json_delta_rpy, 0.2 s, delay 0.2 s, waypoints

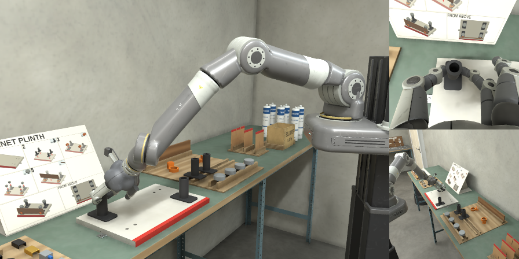R 822 236 81, 65 -32 -69, -43 -90 1, 27, tips 0 -27 175, 30 94 177, 0 24 177, -30 94 176. Base. Camera 364 1284 535, 15 -97 -20, -99 -15 1

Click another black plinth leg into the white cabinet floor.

{"arm": {"position": {"x": -0.9, "y": -0.1, "z": -6.2}, "rotation": {"roll": 0.6, "pitch": 0.4, "yaw": 0.5}, "grip": 0.08, "thumb": {"thumb_x": 0.0, "thumb_y": 33.0, "thumb_z": -15.4}, "index": {"index_x": 0.0, "index_y": -0.1, "index_z": 0.1}, "middle": {"middle_x": 0.0, "middle_y": -51.1, "middle_z": -29.9}, "ring": {"ring_x": 0.0, "ring_y": 0.2, "ring_z": -0.4}}, "base": {"forward": -0.6, "left": 0.0, "turn_left": 0.0}}
